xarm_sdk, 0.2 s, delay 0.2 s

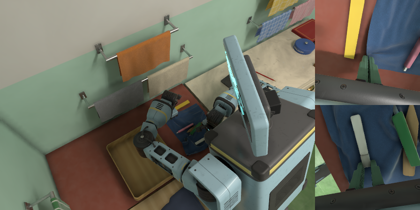R 278 -55 14, -1 1 -100, 99 -11 -1, 16. L 514 55 32, 0 0 -100, -100 9 0, 2. Base. Camera -16 511 1220, 45 -32 -83, -61 -79 -3
right.set_servo_cartesian([278.1, -55.0, 13.8, -179.6, -0.5, 83.9])
right.set_gripper_position(123)
left.set_servo_cartesian([513.6, 54.5, 31.8, 179.7, 0.0, -95.0])
left.set_gripper_position(14)
base.move(0.0, 0.0, 0.0)

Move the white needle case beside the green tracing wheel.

right.set_servo_cartesian([277.8, -55.0, 23.6, -179.6, 0.1, 85.4])
right.set_gripper_position(246)
left.set_servo_cartesian([513.8, 54.7, 31.8, 179.7, 0.0, -95.0])
left.set_gripper_position(20)
base.move(0.2, 0.1, 0.0)
